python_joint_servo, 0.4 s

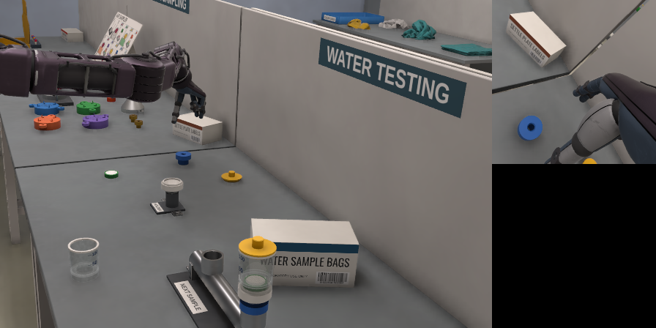R joints 82 15 -83 66 59 -62 43, 646 11 143, -3 3 -100, 97 23 -3, 81, tips 13 -11 103, 20 89 104, 5 90 105, -9 33 56, -18 32 50. Torso joints 735. Base. Camera -270 -1314 607, 61 71 -35, 77 -64 5
arm.servo_j([1.423, 0.258, -1.452, 1.157, 1.025, -1.085, 0.759])
arm.gripper.move(0.081)
arm.move_thumb(0.013, -0.011, 0.103)
arm.move_index(0.020, 0.089, 0.104)
arm.move_middle(0.005, 0.090, 0.105)
arm.move_ring(-0.009, 0.033, 0.056)
arm.move_little(-0.018, 0.032, 0.050)
torso.move(0.735)
base.move(0.000, 0.000, 0.000)

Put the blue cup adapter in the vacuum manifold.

arm.servo_j([1.439, 0.211, -1.478, 1.144, 0.990, -1.082, 0.776])
arm.move_thumb(0.013, -0.010, 0.103)
arm.move_little(-0.018, 0.032, 0.051)
torso.move(0.737)
